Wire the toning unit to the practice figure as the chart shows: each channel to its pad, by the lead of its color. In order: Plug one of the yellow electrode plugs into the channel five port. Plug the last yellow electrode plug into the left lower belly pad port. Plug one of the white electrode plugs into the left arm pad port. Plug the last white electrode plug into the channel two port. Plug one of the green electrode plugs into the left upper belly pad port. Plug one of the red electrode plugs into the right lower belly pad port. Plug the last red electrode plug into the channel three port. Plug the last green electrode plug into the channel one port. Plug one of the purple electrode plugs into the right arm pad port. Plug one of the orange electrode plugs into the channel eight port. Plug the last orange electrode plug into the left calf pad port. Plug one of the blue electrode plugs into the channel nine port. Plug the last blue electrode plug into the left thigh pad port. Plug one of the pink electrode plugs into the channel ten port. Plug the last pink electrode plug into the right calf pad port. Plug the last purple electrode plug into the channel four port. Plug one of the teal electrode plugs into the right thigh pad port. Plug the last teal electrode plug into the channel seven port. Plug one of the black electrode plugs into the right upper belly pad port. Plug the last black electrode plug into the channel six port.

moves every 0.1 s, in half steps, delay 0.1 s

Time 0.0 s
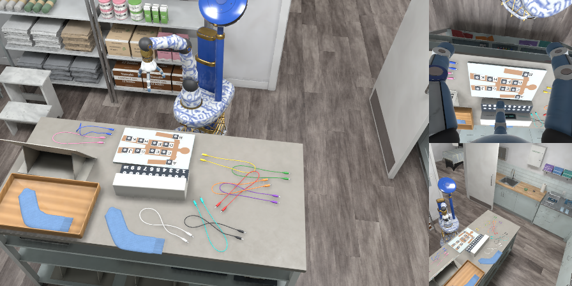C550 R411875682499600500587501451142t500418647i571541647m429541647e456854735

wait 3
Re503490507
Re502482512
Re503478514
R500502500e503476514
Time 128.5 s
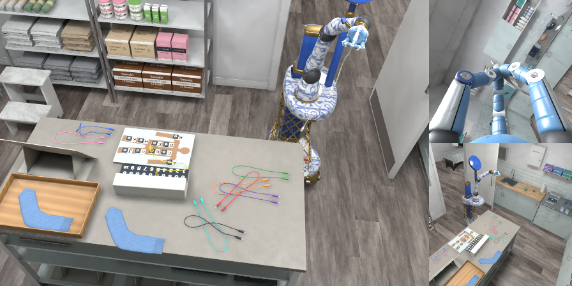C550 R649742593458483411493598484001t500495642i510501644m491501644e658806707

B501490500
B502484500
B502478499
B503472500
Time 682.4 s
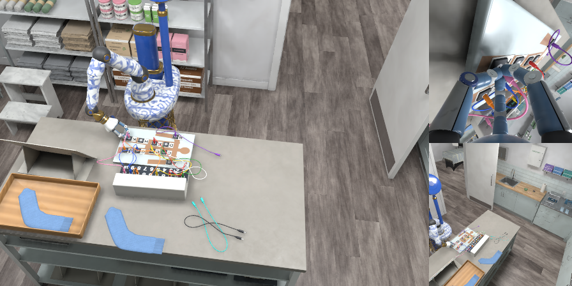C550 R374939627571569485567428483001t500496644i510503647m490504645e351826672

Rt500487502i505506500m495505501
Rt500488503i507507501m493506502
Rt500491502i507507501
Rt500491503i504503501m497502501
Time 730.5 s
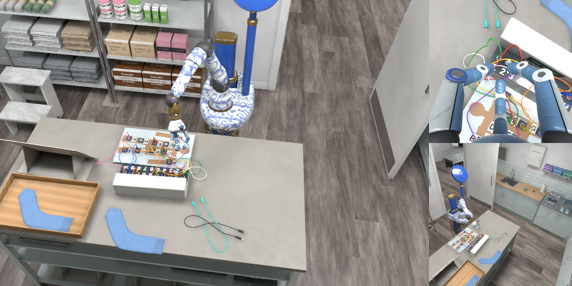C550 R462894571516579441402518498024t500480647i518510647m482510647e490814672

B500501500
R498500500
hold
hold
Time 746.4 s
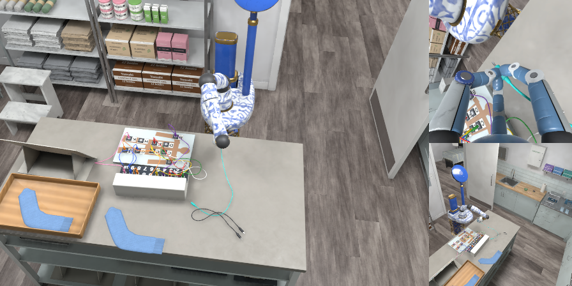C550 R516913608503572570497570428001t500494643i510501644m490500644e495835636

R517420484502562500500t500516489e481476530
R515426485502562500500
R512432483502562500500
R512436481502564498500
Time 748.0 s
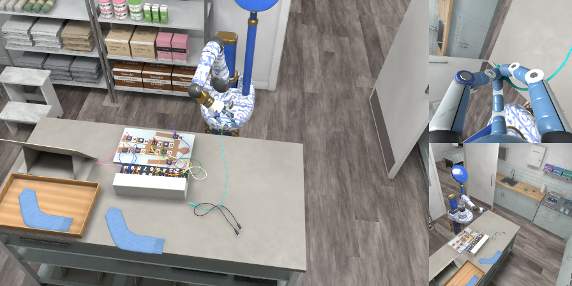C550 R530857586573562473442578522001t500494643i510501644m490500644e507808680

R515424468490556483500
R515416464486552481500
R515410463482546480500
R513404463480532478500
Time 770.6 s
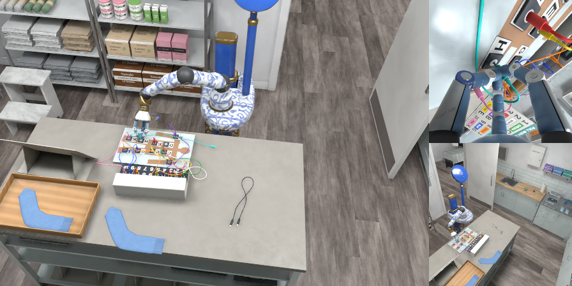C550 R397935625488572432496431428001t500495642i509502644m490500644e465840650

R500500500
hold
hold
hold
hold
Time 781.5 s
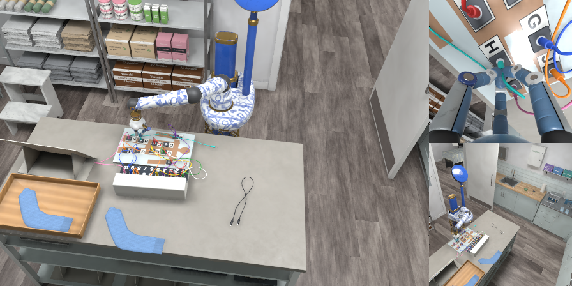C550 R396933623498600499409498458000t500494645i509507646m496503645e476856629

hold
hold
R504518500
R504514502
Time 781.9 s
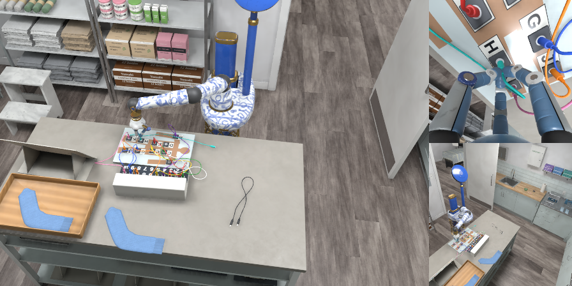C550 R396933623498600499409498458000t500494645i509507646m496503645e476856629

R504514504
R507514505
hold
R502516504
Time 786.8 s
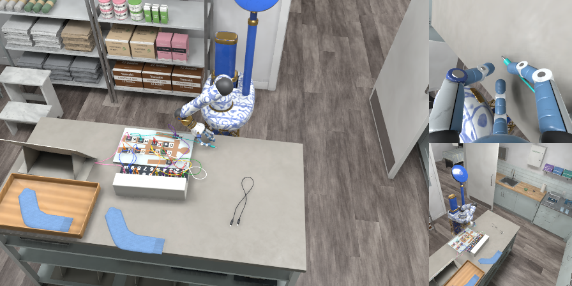C550 R502940620569571485431571516024t500480647i518510647m482510646e518841628

R502526498e497520486
R500520500
R500512500
hold
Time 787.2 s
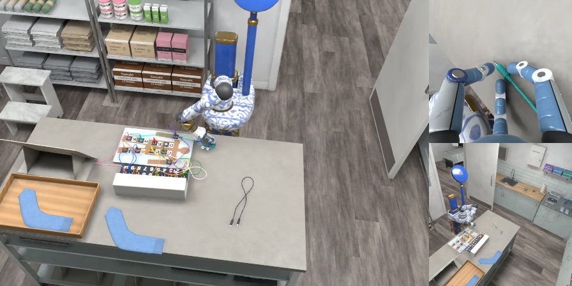C550 R503945619569571484431571516022t500480647i517508646m483508646e518844625

Rm500502501
Ri500504501m500503501
Rt500503500i498502501m502502501
R502506500t500505500i496500501m504500501
R500510500t500505500i496500501
Rt500505500i496500501m504501501
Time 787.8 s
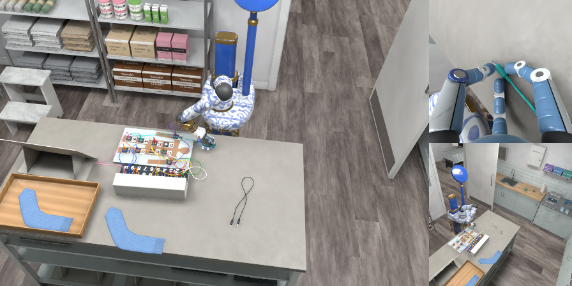C550 R503946619569571484431570516015t500484647i514505646m485505646e517845625

R502508500t500505500i495501501m504502501
R502508500t500504500m504502501
R502508500t500509495i489498494m510499495
Rt500518489i478493486m521493487
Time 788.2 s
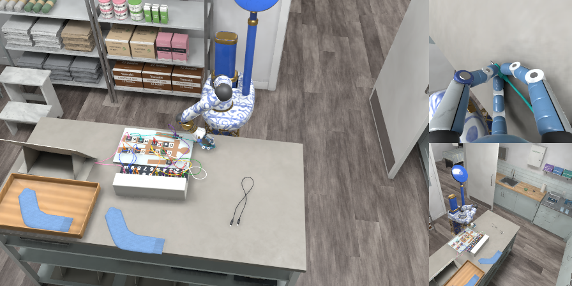C550 R502946619569571484431571516008t500487648i512501646m488502646e517845625

R502508500i478493486m521493487
Ri480494487
Rm519494488
Rt500515491i480494487
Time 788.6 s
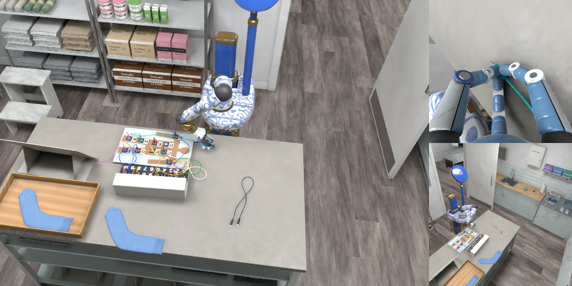C550 R503946619569570483432571516004t500490645i510501645m490501644e517845625

R500506500
R500496500
R500484500
R502474500
R502474500t500512493i479492486m520493487
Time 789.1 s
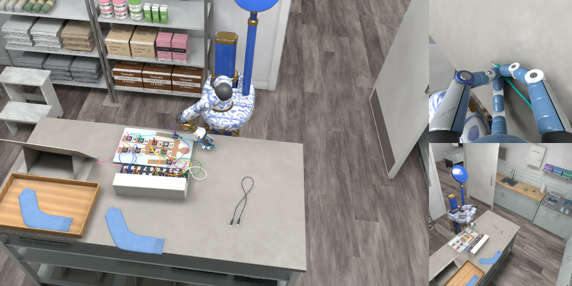C550 R503944619569571484431570516001t500493643i509501644m490501644e518842627

R500484500t500513492i478492485m521493486
Ri477491484m522492485
Rt500514491m523492484
Rt500515490i476490482m524491483
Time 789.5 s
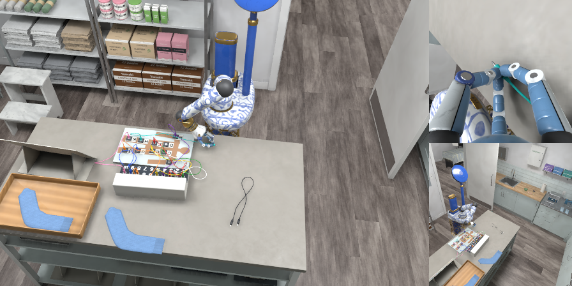C550 R503941619568571484431570516001t500494643i509501644m490501644e518841628

R500494500i475490481
R496466500t500516489i474489480m525490481e509480515
R494432503496498500500i473489479m526490480e515456537
R492404505488494505500t500517489e520430566
R489388507483490510500e522418590
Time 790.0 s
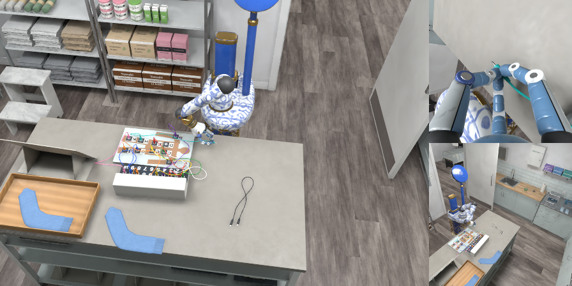C550 R502931619568571483430570514001t500494643i509501644m490501644e522831637

R481382510475486512500e515418603
R471384511469482515500e504426610
R451394515468480519500m527489480e489442603
R434406520466478521500e478458588
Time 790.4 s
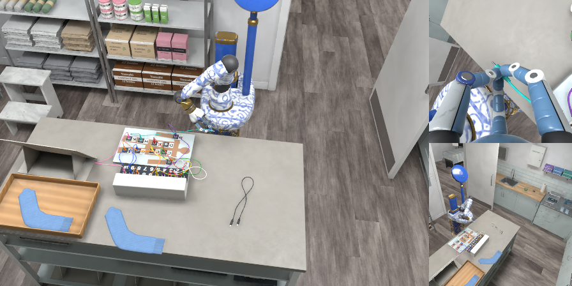C550 R496905622562575475422562492001t500495643i509501644m490501644e523815660

R416422526464476523500e464470570
R404436529462474528500e455478556
R396444532463474532500
R394450530465472533500
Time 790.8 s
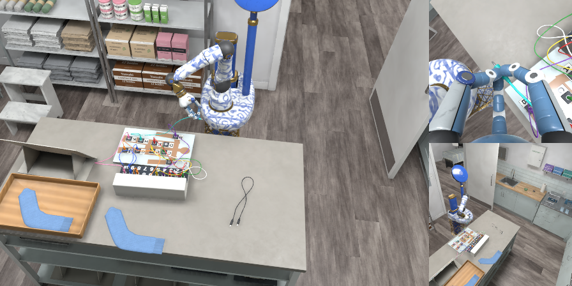C550 R476889628552577464416539463001t500495643i509502644m490501644e514809675

R394454528465472535500i473488479
R392458524465472537500e462508481
R387464518465472539500e456516458
R384474511468472541500e443522453
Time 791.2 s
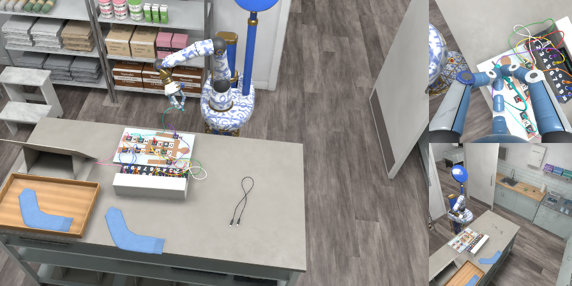C550 R452879633540578452421503439001t500495643i509502644m490501644e504811672

R382486503470472543500e434528456
R381496493472472545500e428532460
R384506479474474545500e429536466
R390516462476476544500e435536472
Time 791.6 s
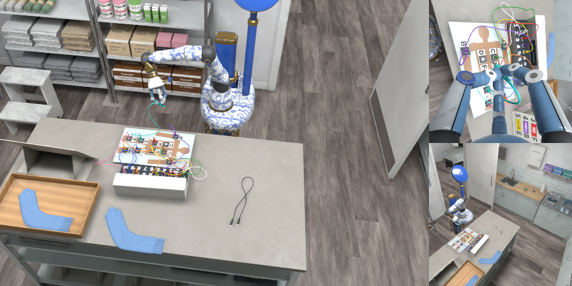C550 R426876633526578443441466427001t500495643i509502644m490501644e488818662

R410528438478478546500e453534472
R432536416480478544500
R461540399482480544500
R482546393484484542500
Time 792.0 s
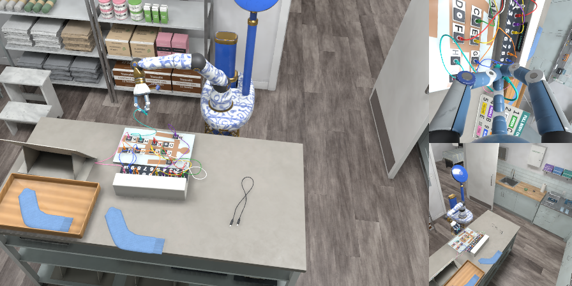C550 R408883618513575435470440425001t500495643i509502644m490501644e480825656

R500546390488484539500e523512462
R504548389491486535500e522518456
R510552387492490527500e518522456
R514554390494494519500e514528455
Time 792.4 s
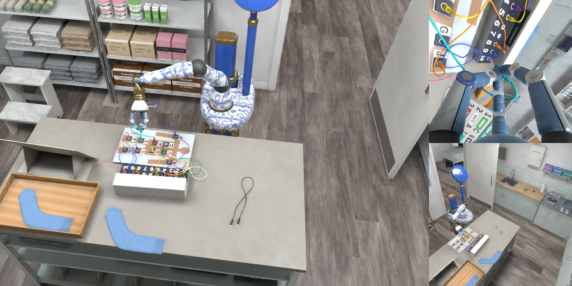C550 R407893593503571430497430429001t500495643i509502644m490501644e483830647

R521558396
R525564401
R523578420i472488478
R517590440
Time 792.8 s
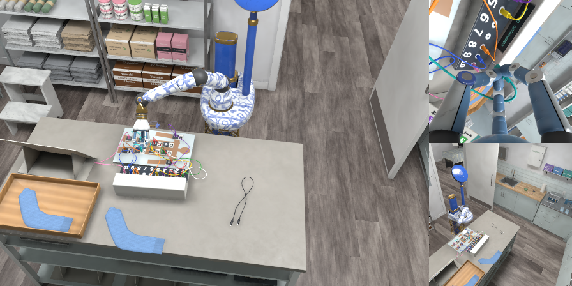C550 R411906571500570428503429430000t500495643i509502644m490501644e484838638

R510582459e497544466
R505564471
R504544474
R500526476
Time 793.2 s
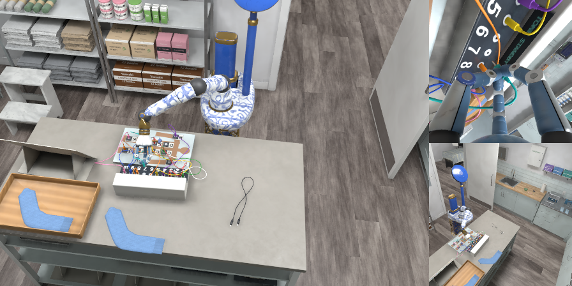C550 R412922562500570428503428430000t500495643i509502644m490501644e482846632

R501512486
hold
hold
R500500500
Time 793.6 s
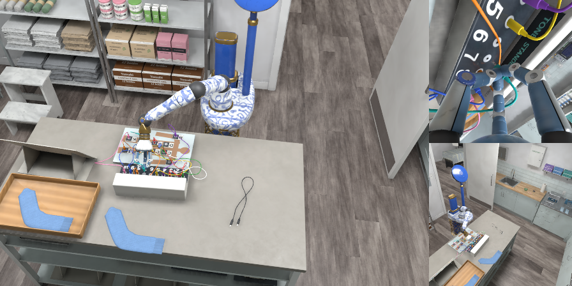C550 R412924560500570428503428430000t500495643i509502644m490501644e482848631

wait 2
R498502500
R496506498502500502500
R496508496504498502500
R496508496504498502500
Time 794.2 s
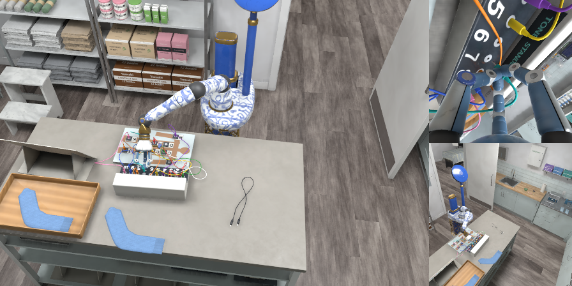C550 R412925559499570429504429430000t500495643i509502644m490501644e481849630

R496506498
R498506500
R498506500
hold
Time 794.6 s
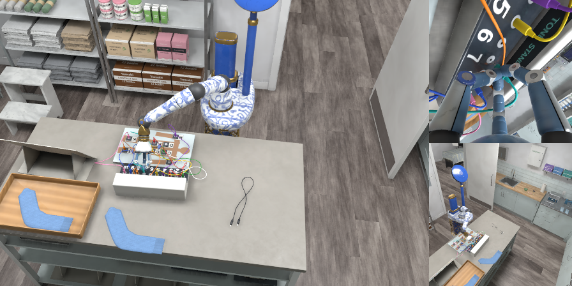C550 R411927559500571430504430429000t500495643i509502644m490501644e481850630

R500502500
hold
R500502500
R500502500
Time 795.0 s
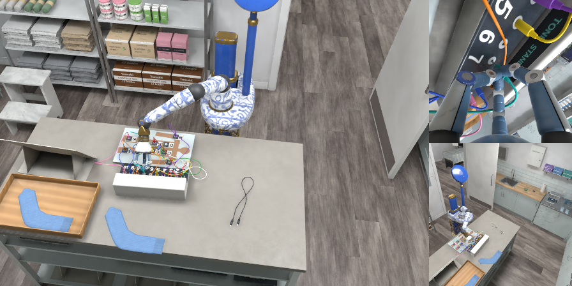C550 R411928559499571430504430429000t500495643i509502644m490501644e480851630

hold
R500502500
hold
hold
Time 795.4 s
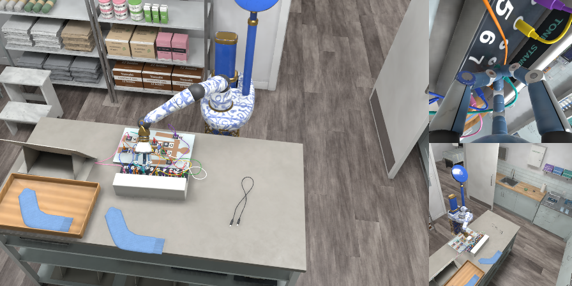C550 R411928559499571430504430429000t500495643i509502644m490501644e480851630

R500502502
hold
R500502500
Rt500516489
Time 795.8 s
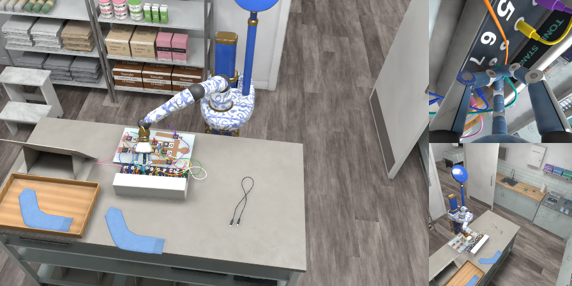C550 R411928559499571430504430429000t500495643i509502644m490501644e480851630

R500502500
hold
R500500500
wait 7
R500500500502500502500
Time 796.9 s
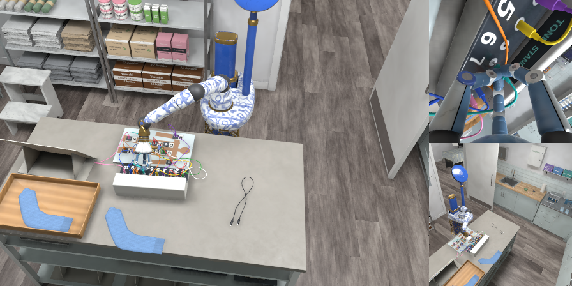C550 R411929559499571430504430429000t500495643i509502644m490501644e480851630

hold
R500502500
hold
R500504500m528489479
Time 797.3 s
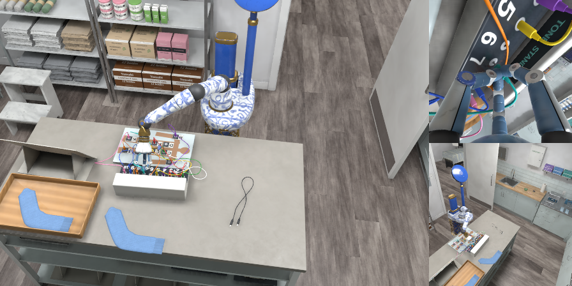C550 R411929559499572430505431428000t500496643i509502644m490501644e481851630

hold
R500500500
hold
hold
hold
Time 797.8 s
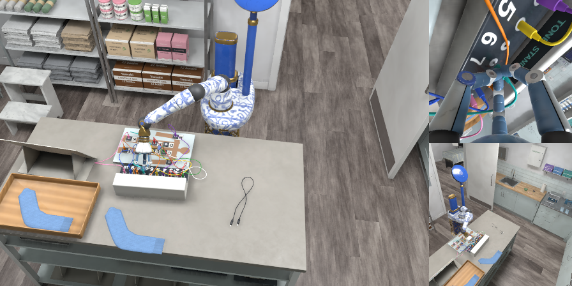C550 R411929559499572430505431428000t500496643i509502644m490501644e481851630

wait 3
R500504502t500520485i468485472m532486473
R500510502t500521485i467484471m533486472
R502514500
R502516500t500520485i467483470m533485471
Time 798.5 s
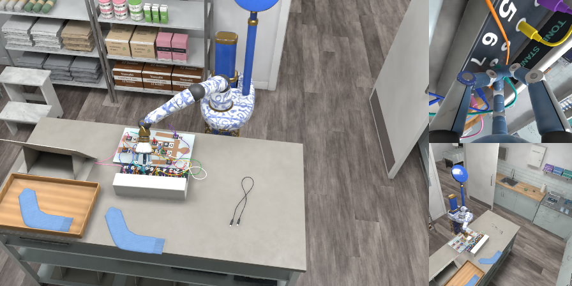C550 R411930559499572430505430428000t500497642i509503645m489501644e480851629

R502514500
R500518500
R500518502
R500516500t500517487
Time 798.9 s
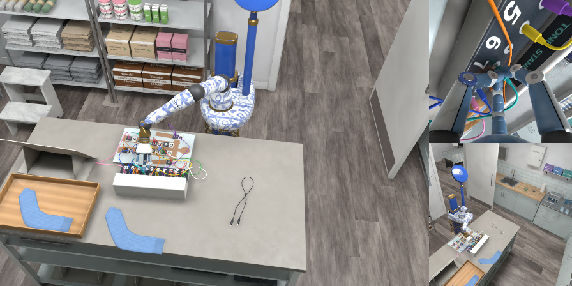C550 R411931560499572430505430429000t500499641i507506645m490498643e480852629

R498514500m532489473
R498512500
R500500500500500500500t500494506i504501502m502507504
hold
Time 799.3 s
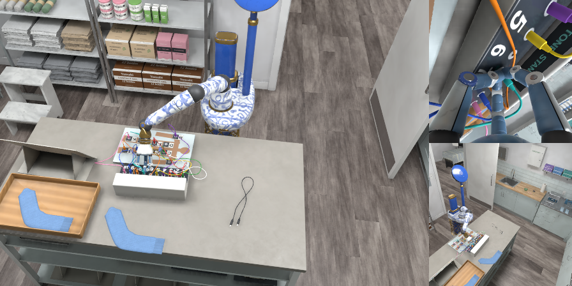C550 R412934560499572430505430428000t500499641i507505644m490498643e480852629

R498498498t500496505m504505503
Rt500499502m508501499
Rt500502499i494496497m511499495
Rt500512493i481489489m522491486
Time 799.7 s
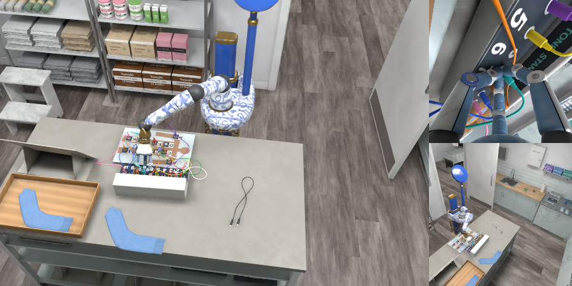C550 R411933560499572430505430428002t500496646i511506646m489502648e480852629

Rt500508494i485491491m518493488
R502498498t500497499i496498497m507500495
Rt500487501i505503500m497506498
R500498500t500486502i507505501m494507500
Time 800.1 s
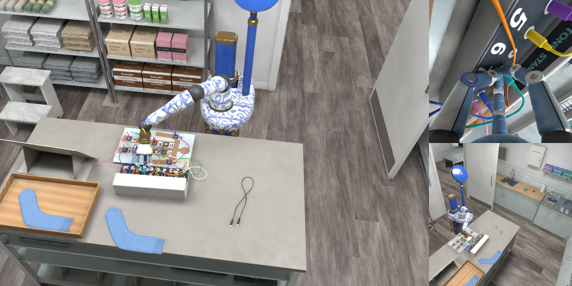C550 R412933560499572430505430428001t500495644i509504645m489501646e480852629

Rt500488503m495507501
Rt500489503i504503501m496506501
Rt500488504m497505501
Rt500487504
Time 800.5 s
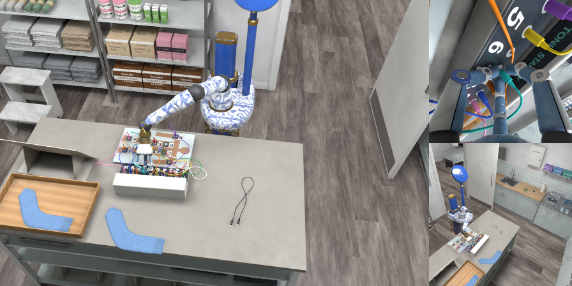C550 R412932560499572430505430429015t500488644i516509646m485508646e480852629

R500504502t500486505m497504501
R500502502t500486505
R498498500t500485505
R498492498500502496500t500485505m499501500
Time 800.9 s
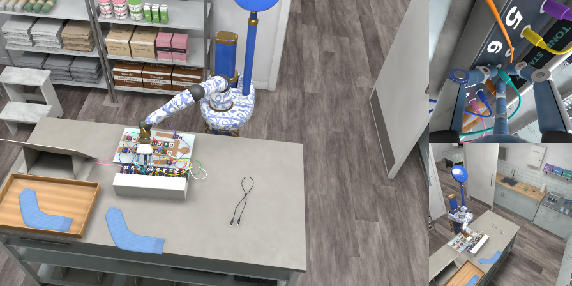C550 R412932559499571430505430429020t500485645i516509646m483511647e480851629

R498488498498504496500m499500500
R498486498498504496500
R498484498500504496500m499499500
R498482498498504496500t500498501
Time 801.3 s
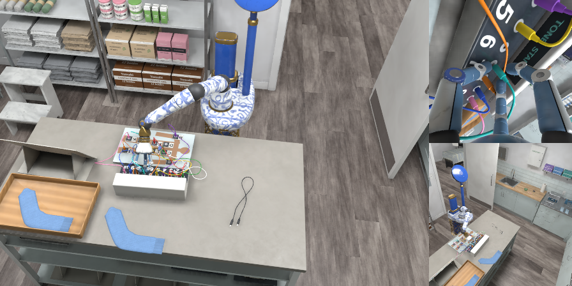C550 R412928559499571429501429429028t500473649i516509646m483511647e480850630

R500486498t500506499
Rt500509498m500500501
Rt500508498
Rm501499500
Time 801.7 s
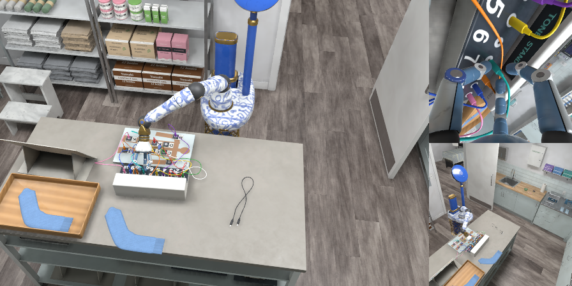C550 R411926559499570429500429430024t500478648i516509646m483510647e480849631

Rt500503499i499500500m502499500
R498500500t500507499i496498500m506497499
R496500500
Rt500505500i496497500m505497500
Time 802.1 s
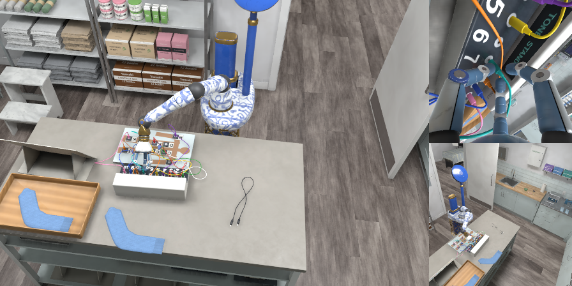C550 R411926559499570429500429430015t500485647i514508647m487508647e480849631

Rt500505500i496497500m504497500
R500498500t500505500i496497500m504497500
Rt500500499i495498500m505497500
Rt500499500i499500500m505497500
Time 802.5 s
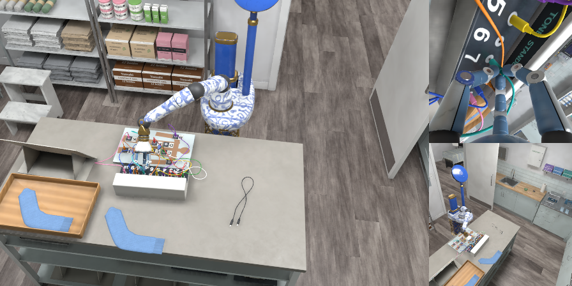C550 R411926559499570429500429430005t500490647i511506647m491505647e480849631

Rt500507497i491495495m508496495
Rt500509497i490495494m509496494
Rt500509496i489495493m509495493
Rt500504498i492497496m506497496
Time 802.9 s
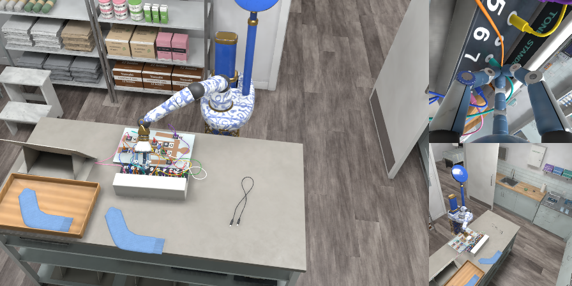C550 R411926559499570429500429430000t500493646i509504646m493503646e480849631

hold
Ri494498497
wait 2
R500504500
R500508500
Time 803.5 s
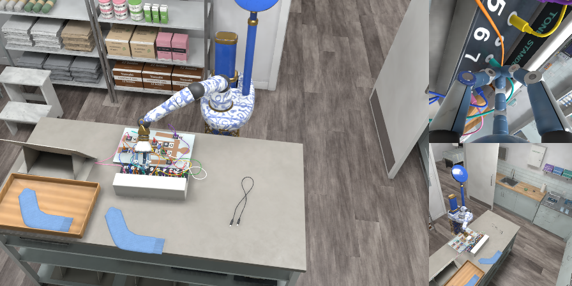C550 R411926559499570428500428430000t500493645i508503646m493504646e480849631

R500512502
R500514502
R500514500t500504498i493496496m507496496
R500518500
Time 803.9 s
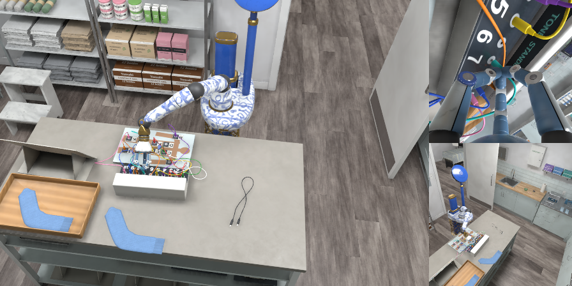C550 R411927559499569428500428431000t500494645i508506646m493505646e480850631

R500520502t500503499i494495497m506495497
R500520500504500498500
Ri493494496
hold
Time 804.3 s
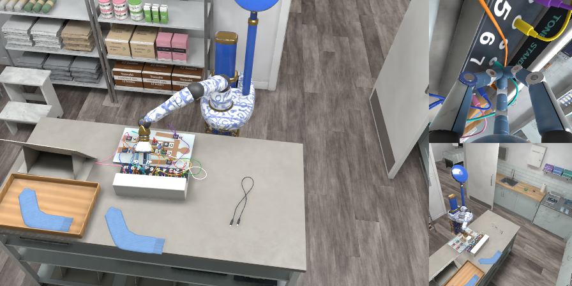C550 R411928560500569428499428431002t500495645i509508647m493508647e479850631

R498502498500500500500
hold
R500504498m507494496
hold
hold
